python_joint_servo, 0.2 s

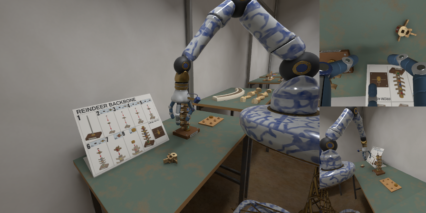R joints -19 33 28 111 -30 38 3, 409 292 923, 10 2 -99, 44 89 7, 65, tips 0 -38 147, 34 19 147, -40 23 147. Torso joints 569. Base. Camera -63 756 1168, 78 -58 -26, -61 -79 -8
arm.servo_j([-0.330, 0.579, 0.493, 1.936, -0.529, 0.659, 0.053])
arm.gripper.move(0.065)
arm.move_thumb(0.000, -0.038, 0.147)
arm.move_index(0.034, 0.019, 0.147)
arm.move_middle(-0.040, 0.023, 0.147)
torso.move(0.569)
base.move(0.000, 0.000, 0.000)

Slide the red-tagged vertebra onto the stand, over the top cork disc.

arm.servo_j([-0.371, 0.737, 0.552, 1.813, -0.558, 0.740, -0.125])
arm.gripper.move(0.062)
arm.move_index(0.033, 0.019, 0.147)
arm.move_middle(-0.035, 0.021, 0.147)
